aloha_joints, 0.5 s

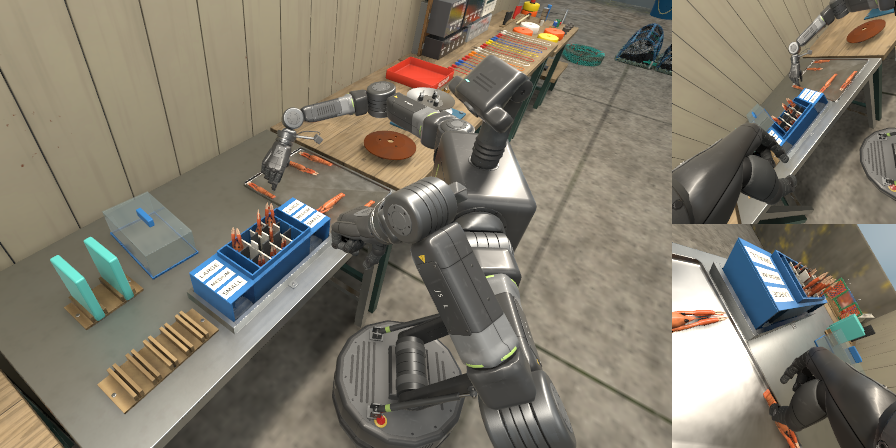R joints 86 55 -95 78 121 -55 -76, 542 -282 919, 20 -3 -98, 14 99 0, 19, tips 15 23 125, 15 70 126, 6 44 74, -10 40 66, -21 39 59. L joints -5 95 57 120 129 -91 -3, 261 301 1236, 0 0 -100, -65 76 0, 9, tips 15 -30 124, 16 -65 126, 6 -43 74, -10 -40 66, -21 -40 59. Torso joints 311. Base. Camera 300 783 1753, 2 -73 -68, -99 -9 7
[-0.082, 1.666, 0.990, 2.102, 2.245, -1.588, -0.044, 0.10, 0.015, -0.030, 0.124, 0.016, -0.065, 0.126, 0.006, -0.043, 0.074, -0.010, -0.040, 0.066, -0.021, -0.040, 0.059, 1.493, 0.959, -1.651, 1.354, 2.106, -0.957, -1.323, 0.20, 0.015, 0.023, 0.125, 0.015, 0.070, 0.126, 0.006, 0.044, 0.074, -0.010, 0.040, 0.066, -0.021, 0.039, 0.059, 0.311, 0.000, 0.000, 0.000]

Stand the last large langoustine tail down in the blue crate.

[-0.082, 1.665, 0.990, 2.102, 2.244, -1.587, -0.044, 0.10, 0.015, -0.030, 0.124, 0.016, -0.065, 0.126, 0.006, -0.043, 0.074, -0.010, -0.041, 0.066, -0.021, -0.039, 0.058, 1.499, 0.932, -1.641, 1.373, 2.193, -1.216, -1.582, 0.20, 0.015, 0.023, 0.125, 0.015, 0.071, 0.126, 0.006, 0.044, 0.073, -0.010, 0.040, 0.066, -0.021, 0.039, 0.059, 0.311, 0.000, 0.000, 0.000]
